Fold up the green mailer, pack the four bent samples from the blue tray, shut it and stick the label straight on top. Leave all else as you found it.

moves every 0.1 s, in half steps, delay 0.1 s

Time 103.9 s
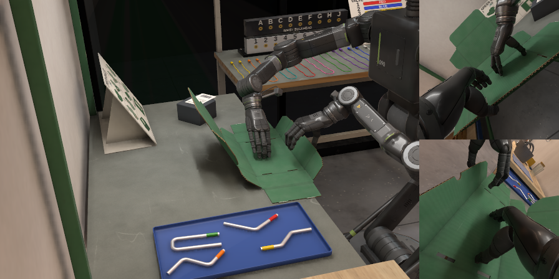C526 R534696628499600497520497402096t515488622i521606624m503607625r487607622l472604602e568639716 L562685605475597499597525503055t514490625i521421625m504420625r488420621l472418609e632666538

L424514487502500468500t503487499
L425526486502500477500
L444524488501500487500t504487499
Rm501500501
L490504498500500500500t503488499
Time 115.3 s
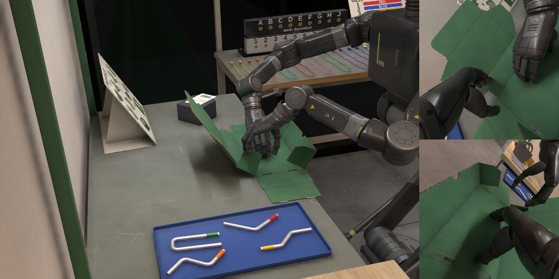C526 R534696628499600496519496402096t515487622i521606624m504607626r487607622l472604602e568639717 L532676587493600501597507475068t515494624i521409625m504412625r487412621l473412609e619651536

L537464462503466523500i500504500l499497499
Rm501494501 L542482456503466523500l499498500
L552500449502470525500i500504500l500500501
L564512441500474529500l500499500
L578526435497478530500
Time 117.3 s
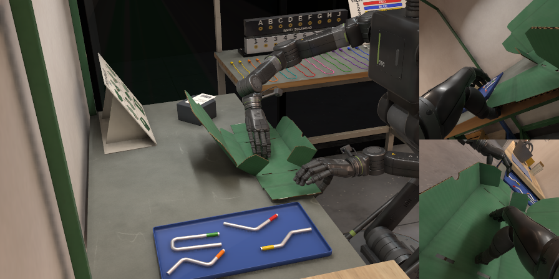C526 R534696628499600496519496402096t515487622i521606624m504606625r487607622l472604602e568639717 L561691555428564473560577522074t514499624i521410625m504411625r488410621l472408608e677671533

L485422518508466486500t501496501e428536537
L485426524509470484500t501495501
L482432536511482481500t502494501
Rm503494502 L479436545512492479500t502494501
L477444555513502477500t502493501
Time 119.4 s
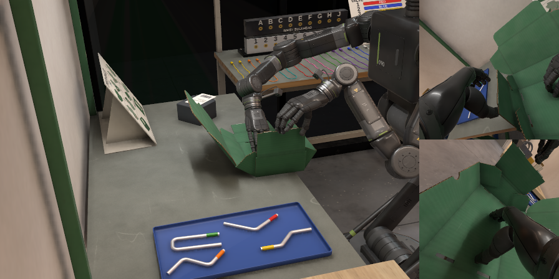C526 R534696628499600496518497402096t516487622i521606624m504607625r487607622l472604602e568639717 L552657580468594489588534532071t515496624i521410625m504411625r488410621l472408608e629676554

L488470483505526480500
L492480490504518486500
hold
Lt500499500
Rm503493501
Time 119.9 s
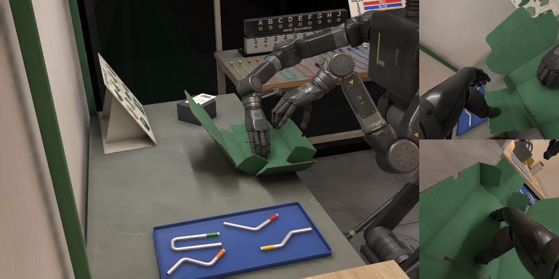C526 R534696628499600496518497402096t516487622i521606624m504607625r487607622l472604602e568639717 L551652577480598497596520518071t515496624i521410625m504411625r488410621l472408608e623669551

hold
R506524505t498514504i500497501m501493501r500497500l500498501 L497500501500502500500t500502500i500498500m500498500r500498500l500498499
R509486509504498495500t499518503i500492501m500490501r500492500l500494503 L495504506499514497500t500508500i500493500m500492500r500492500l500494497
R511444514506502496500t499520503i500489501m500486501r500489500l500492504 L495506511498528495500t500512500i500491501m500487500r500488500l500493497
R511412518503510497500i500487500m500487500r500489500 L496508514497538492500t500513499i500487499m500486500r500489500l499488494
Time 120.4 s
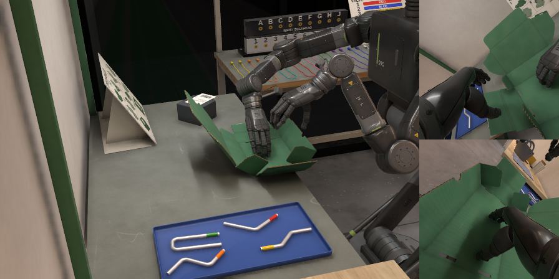C526 R535695629501600499519499402086t514499625i521600625m504600625r487601622l472600604e568639717 L550653578481598498597519512081t515501624i521405625m504405625r487405622l473407608e623669551

R514406526503518499500t500509500i500488500m500489500r500489500l501495502e499448546 L498506514497540492500t500509499
R521428540503528499500t500508499i500488500m500488500r500489500l501492503e509454561 L499506517497542492500r500495500
R523446550503536499500t500499499i500499500m500496500l500491503 L497506516499540493500r500496500
R523460555503540499500t501510499i500493500m500497499r500493500l500490502 L495508515499540493500
R523462555502542501500t501500500i500497500m500498500r500498500l500497500 L495510515499540493500
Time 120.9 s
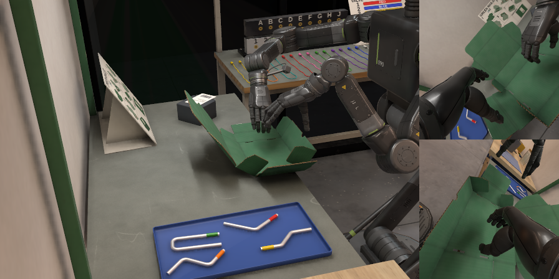C526 R539677637501600501497501400060t515510624i521585625m504585625r487584622l472588609e569628729 L549655582488599501597512478096t515512623i521395624m504394625r487393621l472399604e623667548

R523462555502540501500t500503500i500495500m500495500r500496500l500496500 L495508515499540493500
R524464553500540500500t500503500i500498500m500499500 L497508516499540493500
R525478547500542500500t501515498i500492499m500497499 L496508518498540495500
R527498537500542500500t500501500i500499500m500499500 L494510522498540495500
R527508532503540499500t500495500m500498500 L490512526497540497500
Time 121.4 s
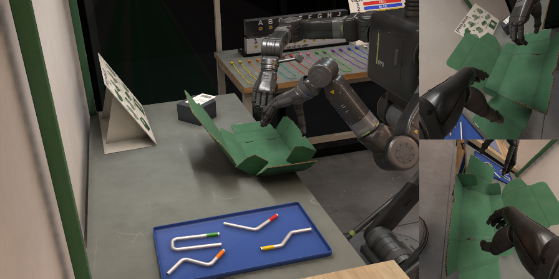C526 R544670650501600501463501407041t516522624i521576625m504581625r487580622l473582610e576623745 L548657586494600503584506446096t515512623i521394624m504394625r487393621l472398604e620665547

R526512530503540499500 L488516530497540497500
R526512530502542501500 L488516532498540499500
R528514530500542500500 L487514534500540500500
R528512530500542500500 L489514534500542500500
R526512530500540500500e515502516 L489514533498542499500
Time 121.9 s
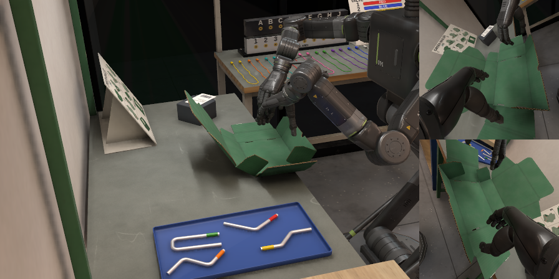C526 R550673658501600501433502426050t515515624i521579625m504579625r487580622l473582610e582623752 L545661593498600503561504421096t515512623i521394624m504394625r487393621l472398604e615662550

R526510530502540501500 L489516533498540499500
R524510529502538501500 L488514532498540499500
R518506517500526500500 L487516534498540499500
R510502507 L488512530498538499500
L495508520500524500500
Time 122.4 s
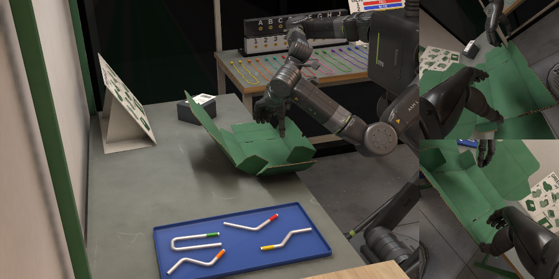C526 R555676664501600501415502448050t515515624i521579625m504579625r487580622l473582610e585625755 L541665602500600501530502405096t515512623i521394624m504394625r487393621l472398603e608658556

L498502508
L503500499499502502500
L503498497
L503498497500500500500
hold
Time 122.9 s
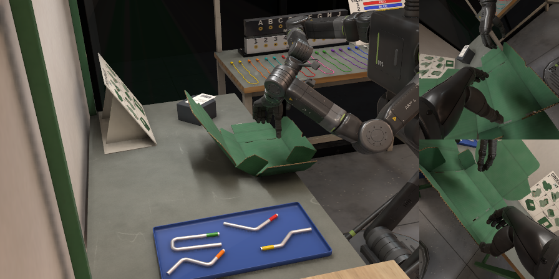C526 R555676664501600501415502448050t515515624i521579625m504579625r487580622l473582610e585625755 L541666604499600501522501402096t515512623i521394624m504394625r487393621l472397603e606656558

hold
R503498497
hold
hold
hold
L501534503500502500500
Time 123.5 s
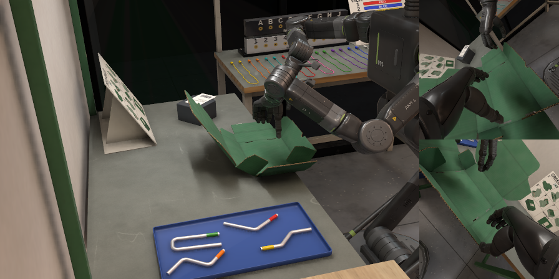C526 R555676664501600501415502448050t515515624i521579625m504579625r487580622l473582610e585625755 L541666604500600501522501403096t515512623i521394624m504394625r487393621l472397603e606656558

L499570506500504500500
R501498498 L501598507502506501500
L499594506
L502588505499504502500
L502578505499504502500
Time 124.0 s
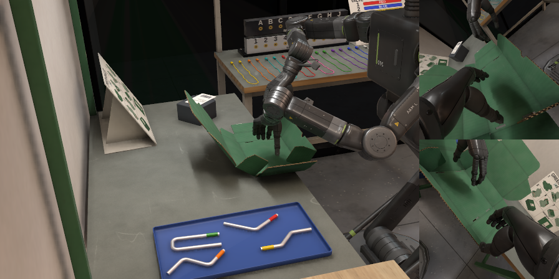C526 R555676664502600501415502448050t515515624i521579625m504579625r487580622l473582610e585625755 L540684605500600502519502402096t515512623i521394624m504394625r487393621l472397603e610662559

L501560503
L502540501
L502520501
L503506499
hold
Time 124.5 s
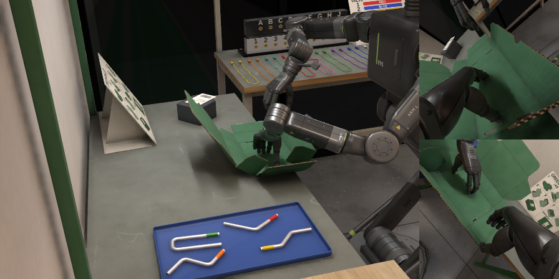C526 R555676664501600501415502448050t515515624i521579625m504579625r487580622l473582610e585625755 L540696606499600502518502402096t515512623i521394624m504394625r487393621l472397603e613667561

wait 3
L504494500
hold
hold
L503498497
hold
hold
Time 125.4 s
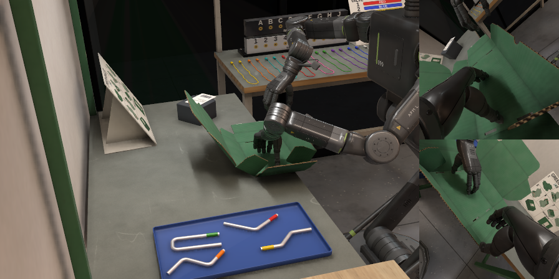C526 R555676664501600501415502448050t515515624i521579625m504579625r487580622l473582610e585625755 L541696606499600502518502402096t515512623i521394624m504394625r487393621l472397603e613667561

hold
L503504499
L503510499
L503514499
L503514499
L503518499
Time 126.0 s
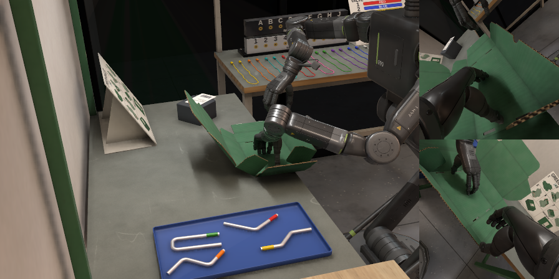C526 R555676664501600501415502448050t515515624i521579625m504579625r487580622l473582610e585625755 L541697606499600502518502402096t515512623i521394624m504394625r487393621l472397603e614667561

L503522499
L503524499
L503526499
Lt499497501m499498501
hold
Lt499496501m499497502
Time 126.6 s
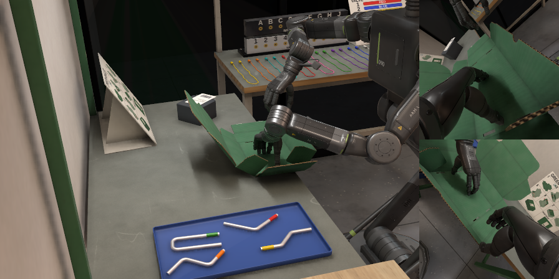C526 R556676664501600501415502448050t515515624i521579625m504579625r487580622l473582610e585625755 L541697606497600503518503402096t515514622i521394624m504395624r487393621l472397603e614667561

hold
Lt499496501
L503530497t499495501m499497501
hold
Lm499496501
Lt500494502
Lm498497501
Lt500493502
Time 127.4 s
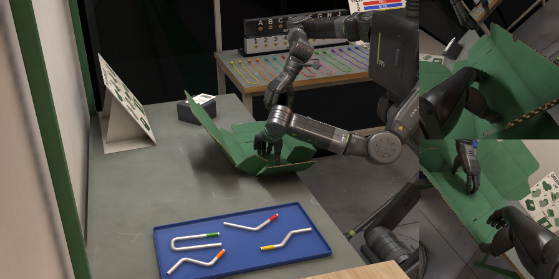C526 R556676663501600501415502448050t515515624i521579625m504579625r487580622l473582610e585625755 L541697606497600503518504402096t515513622i521394624m504394626r487393621l472397603e614667561

Lt500494501m498496500
R501514494500502500500
R507536484499506502500
R499554482 Lt500495501
R480558486499502502500
R454542490
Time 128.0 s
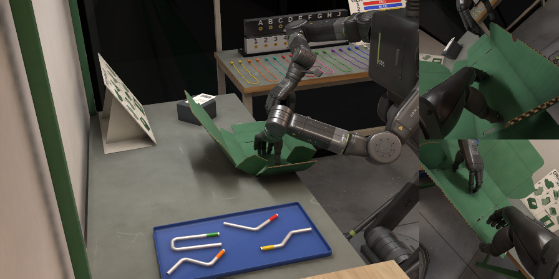C526 R556683661500600501414501450050t515514624i521579625m504579625r487580622l473582610e584629753 L541697605497600502518503402096t515512623i521394624m504393625r487393621l472397603e614667561

R435522488
R425504477e473496468
R427498462t499501501e465494457 Lm498498501
R443496447
R458496437t500504501
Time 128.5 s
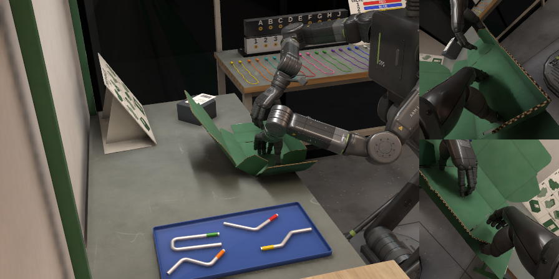C526 R542687656500600501414500450053t514511624i521579625m504579625r487580622l473582610e579630746 L541697606497600502518503402096t515512623i521394624m504393625r487393621l472397603e614667561

R483496431t502505500
R506498430
R530498435t502504500
R548500443t502503500
R544500461t502502500 Lm498499501
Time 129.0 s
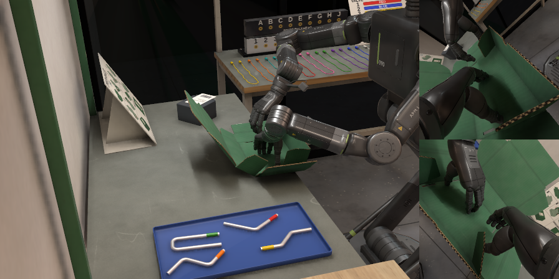C526 R542686640500600501414500450049t514516625i521579625m504579625r487580622l473582610e571633732 L541697606497600502517503402096t515512623i521394624m504393625r487393621l472397603e614667561

Rt503501500
R504500495t502499500
Rt502499500
Rt502498500
Lm498499500
